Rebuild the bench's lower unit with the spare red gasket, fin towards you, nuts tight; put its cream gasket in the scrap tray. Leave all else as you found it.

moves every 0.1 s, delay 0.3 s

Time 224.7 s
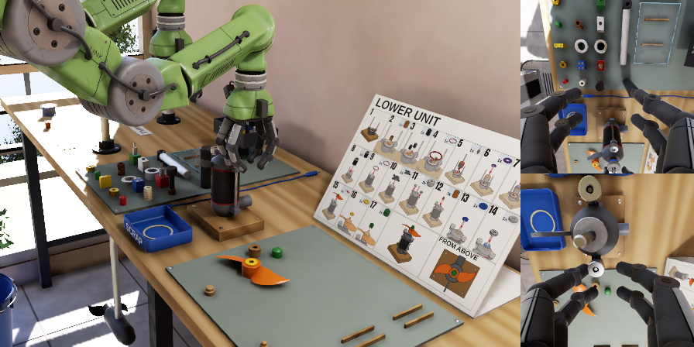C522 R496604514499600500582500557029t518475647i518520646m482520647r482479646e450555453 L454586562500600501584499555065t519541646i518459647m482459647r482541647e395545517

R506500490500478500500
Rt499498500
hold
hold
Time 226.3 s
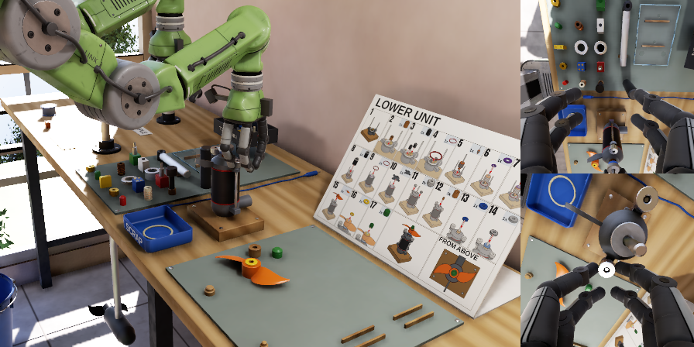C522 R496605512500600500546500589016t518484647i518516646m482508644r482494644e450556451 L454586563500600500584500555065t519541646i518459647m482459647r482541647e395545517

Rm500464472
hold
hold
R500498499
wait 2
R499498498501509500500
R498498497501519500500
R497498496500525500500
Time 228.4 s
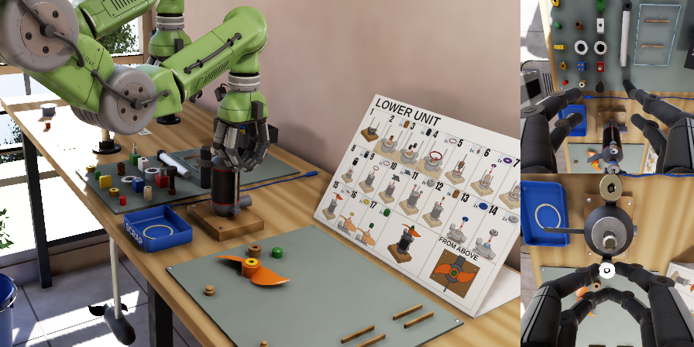C522 R495605510500600500579500562013t517486646i518515646m482506643r482497643e449557450 L454586563500600500584500555065t519541646i518459647m482459647r482541647e395545517

R499498498t500502499i500497499m500497499r500503499
R499497498t500499500i500501500m500501500r500499500
R500497499500500500500t500499500m500501500
R500498499500494500500t500499499i500501499m500501499r500499499
R501498499500487500500t500498499i500501499m500501499r500498499
R501499499500484500500t501495499i500505500m500508501r500490501
R501499500500485500500t501495500i500505500m500510502r500488502
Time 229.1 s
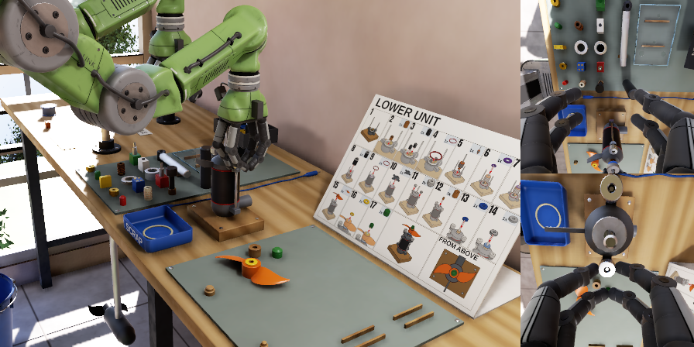C522 R495604510500600500577500564019t517482647i518517646m482509643r482494643e449557450 L454586563500600500584500555065t519541646i518459647m482459647r482541647e395545517

R500500500500490500500t501498501i500503501m500509503r500489503
Rm500506502r500493502
Ri500499500
Rm500502501r500498501
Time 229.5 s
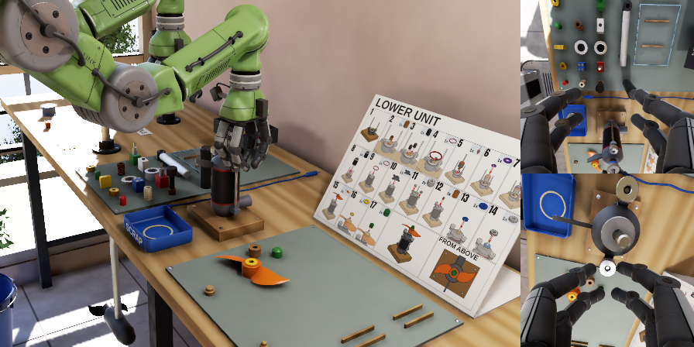C522 R496604510500600500563500577028t518478646i518522646m482516644r482485644e449557451 L454586563500600500584500555065t519541646i518459647m482459647r482541647e395545517

Rt500503500i500497500m500499501r500501501
Rt500509500i500491500m500493501r500507501
R500500499t500504499i500495499m500495499r500504499
Rt500515494i500479491m500479491r500521491
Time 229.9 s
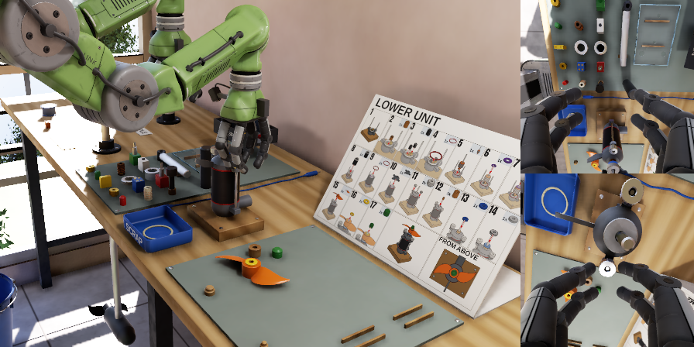C522 R496604511500600500562500578024t518480647i518520647m482520647r482480647e449557451 L454586563500600500584500555065t519541646i518459647m482459647r482541647e395545517

Rt500526485i500463478m500465478r500535478
Rt500534479i500454468m500460470r500541470
Ri500456469m500467476r500533476
Rt500533480i500455468m500467476r500533476
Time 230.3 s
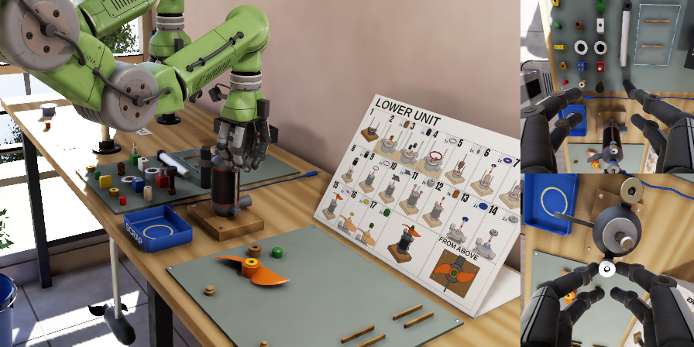C522 R496604511500600500562500578015t518485646i518516646m482505642r482495641e449556451 L454586563500600500584500555065t519541646i518459647m482459647r482541647e395545517

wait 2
R498499498501509500500
R497499497501518500500
R497499496500522500500
R497499496500523500500
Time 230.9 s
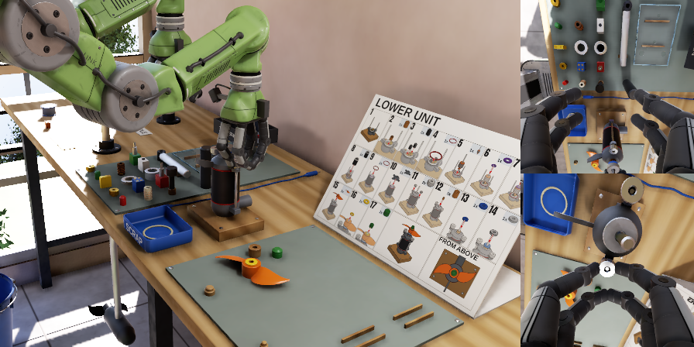C522 R496605510500600500566500575014t519486645i518515645m482505641r482496641e449557450 L454586563500600500584500555065t519541646i518459647m482459647r482541647e395545517

R497499497500523500500
R496499497500523500500
R496498497500523500500
R497499497500522500500
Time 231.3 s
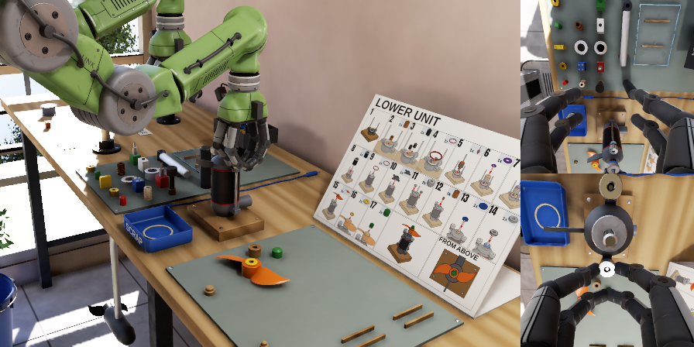C522 R495605510500600500586500551013t517486645i518515645m482505641r482496641e448558450 L454586563500600500584500555065t519541646i518459647m482459647r482541647e395545517

R498499498500515500500
hold
R500499499500499500500
hold
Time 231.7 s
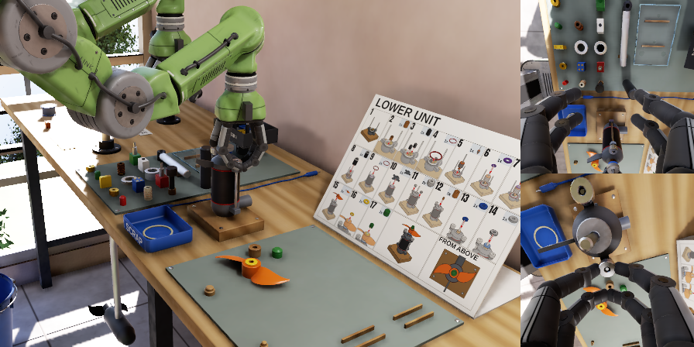C522 R493605509500600500597500526013t517486645i518515645m482505641r482496641e447559449 L454586563500600500584500555065t519541646i518459647m482459647r482541647e395545517

hold
R499499498
hold
Rt501527485i499462477m500472482r500528482
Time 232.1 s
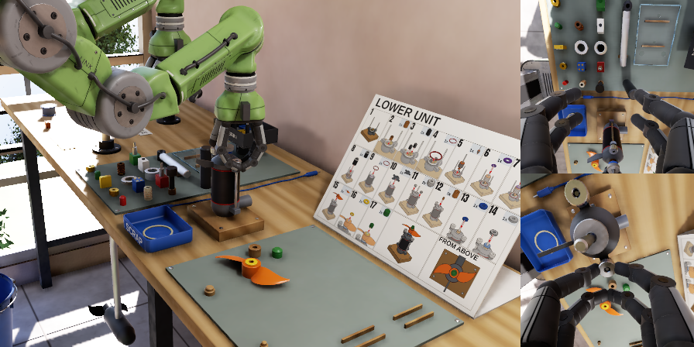C522 R493605509500600499597500526013t517486645i518515645m482505641r482496641e447559449 L454586563500600500584500555065t519541646i518459647m482459647r482541647e395545517

Rt501511496i500484494m500488495r500512495
R499498498t500499500i500500501m500499500r500501500
R499497499t500499500i500501500m500501500r500499500
R500498499500499500500t500498499i500501499m500501499r500499499
R502498500501484500500t500498500i500501499m500501499r500499499
R504499501501467500500t500498499i500502499m500502499r500498499
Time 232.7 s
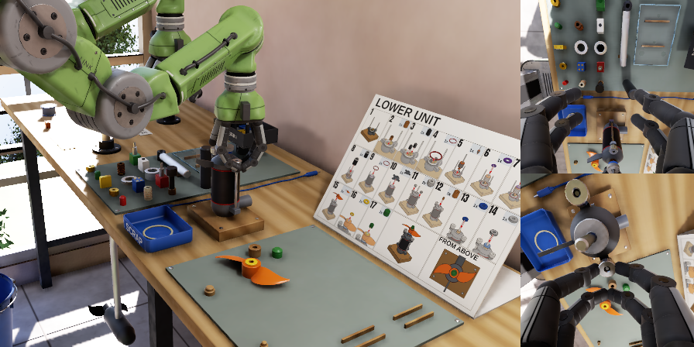C522 R493604509500600499597500526018t517484646i518517647m482507643r482494643e447559449 L454586563500600500584500555065t519541646i518459647m482459647r482541647e395545517

R505499502500458500500t500499500
R505499502500458500500i500501500m500501500r500499500
R503499501500472500500m500504501r500496501
R501500500500488500500t501499501i500501501m500508503r500492503
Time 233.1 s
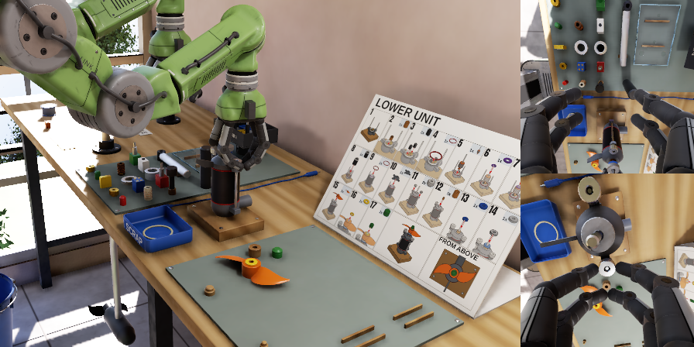C522 R495604510500600500584500554022t517482645i518519646m482508642r482492641e448557450 L454586563500600500584500555065t519541646i518459647m482459647r482541647e395545517

Rt501498501m500509504r500491504
Rm500508504r500492504
Ri500501500m500505502r500495502
Rm500503501r500497501
